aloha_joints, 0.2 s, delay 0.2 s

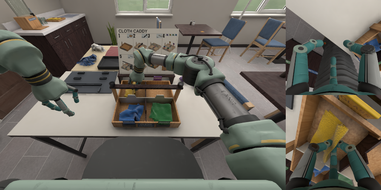R joints 91 2 -100 58 -101 85 -61, 593 60 59, 0 21 -98, 0 -98 -21, 0, tips 0 -10 148, 4 5 147, -6 5 148. L joints 123 69 -108 131 -110 113 4, 343 321 189, 0 0 -100, 94 -34 0, 60, tips 0 38 147, 33 -19 146, -33 -19 146. Torso joints 352. Base. Head 0 48. Camera 105 2 535, 67 0 -75, 0 -100 0
[2.155, 1.198, -1.884, 2.286, -1.912, 1.973, 0.064, 0.43, 0.000, 0.038, 0.147, 0.033, -0.019, 0.146, -0.033, -0.019, 0.146, 1.592, 0.038, -1.750, 1.010, -1.766, 1.490, -1.069, 0.00, 0.000, -0.010, 0.148, 0.004, 0.005, 0.147, -0.006, 0.005, 0.148, 0.352, 0.000, 0.000, 0.000, 0.000, 0.837]

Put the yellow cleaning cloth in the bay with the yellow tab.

[2.155, 1.199, -1.884, 2.286, -1.912, 1.973, 0.064, 0.42, 0.000, 0.039, 0.147, 0.033, -0.019, 0.146, -0.032, -0.019, 0.146, 1.565, 0.061, -1.757, 1.027, -1.775, 1.463, -1.066, 0.20, 0.000, 0.015, 0.132, -0.022, -0.013, 0.124, 0.022, -0.013, 0.124, 0.352, 0.000, 0.000, 0.000, -0.001, 0.837]
